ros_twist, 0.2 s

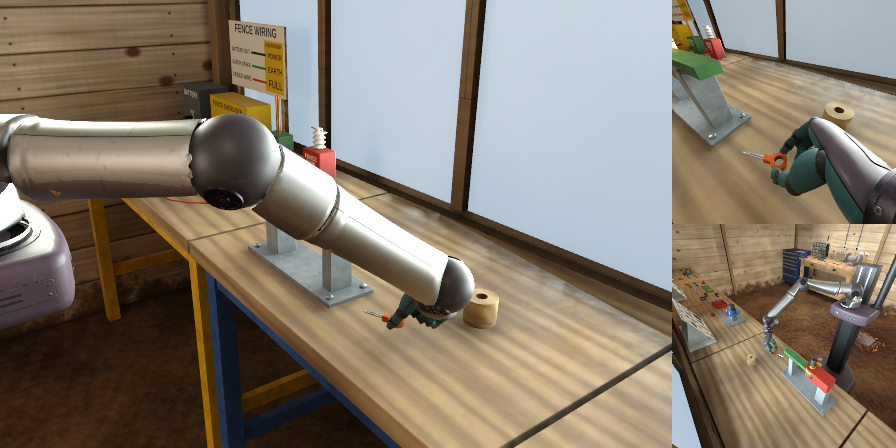R 627 -185 838, -15 59 -80, 97 24 0, 12, tips 15 28 124, 15 65 125, 6 44 65, -9 41 57, -21 40 53. Base. Camera -19 -823 1381, 58 72 -38, 78 -62 0

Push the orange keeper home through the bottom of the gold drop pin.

twist: {linear: {x: -0.006, y: 0.009, z: 0.228}, angular: {x: 0.00, y: 0.00, z: -0.05}}
gripper: {position: 0.000}
thumb: {thumb_x: 0.000, thumb_y: -0.032, thumb_z: 0.013}
index: {index_x: -0.006, index_y: 0.031, index_z: 0.014}
middle: {middle_x: 0.000, middle_y: 0.003, middle_z: -0.007}
ring: {ring_x: -0.005, ring_y: 0.009, ring_z: -0.006}
little: {little_x: 0.000, little_y: 0.000, little_z: 0.000}
cmd_vel: {linear: {x: 0.000, y: 0.000}, angular: {z: 0.00}}
